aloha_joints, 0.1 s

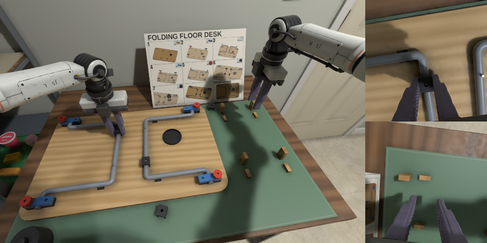R joints 86 38 -90 53 -91 87 -73, 601 -351 102, 0 1 -100, -100 3 0, 38. L joints 85 22 -99 62 -89 78 -140, 578 166 44, 0 1 -100, 0 -100 -1, 24. Torso joints 373. Base. Camera 148 -11 540, 66 -10 -74, -14 -99 0
[1.477, 0.387, -1.734, 1.089, -1.559, 1.360, -2.438, 0.19, 1.502, 0.655, -1.564, 0.927, -1.588, 1.510, -1.272, 0.30, 0.373, 0.000, 0.000, 0.000]

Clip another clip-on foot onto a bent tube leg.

[1.466, 0.378, -1.735, 1.068, -1.561, 1.352, -2.448, 0.10, 1.501, 0.650, -1.564, 0.919, -1.587, 1.510, -1.276, 0.30, 0.372, 0.000, 0.000, 0.000]
